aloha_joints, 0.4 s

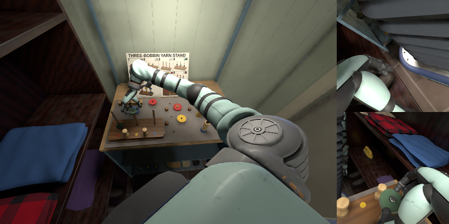R joints 58 37 -40 70 138 -111 -10, 475 -128 981, -37 0 -93, 0 100 0, 20, tips 14 16 91, 14 61 92, 5 37 54. L joints -16 15 -32 43 -36 3 38, 39 247 467, -25 13 -96, -85 44 28, 81, tips 13 10 103, 18 -89 104, 3 -90 105. Torso joints 310. Base. Head -36 48. Camera 87 -46 1435, 50 -39 -77, -58 -81 4
[-0.282, 0.254, -0.558, 0.745, -0.635, 0.050, 0.669, 1.00, 0.013, 0.010, 0.103, 0.018, -0.089, 0.104, 0.003, -0.090, 0.105, 1.013, 0.647, -0.703, 1.226, 2.408, -1.939, -0.181, 0.25, 0.014, 0.016, 0.091, 0.014, 0.061, 0.092, 0.005, 0.037, 0.054, 0.310, 0.000, 0.000, 0.000, -0.621, 0.836]

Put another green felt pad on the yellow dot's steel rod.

[-0.282, 0.254, -0.558, 0.745, -0.635, 0.050, 0.669, 1.00, 0.013, 0.010, 0.103, 0.018, -0.089, 0.104, 0.003, -0.090, 0.105, 0.941, 0.570, -0.699, 1.116, 2.295, -1.887, -0.327, 0.07, 0.014, 0.019, 0.090, 0.015, 0.057, 0.090, 0.005, 0.037, 0.054, 0.310, 0.000, 0.000, 0.000, -0.620, 0.836]
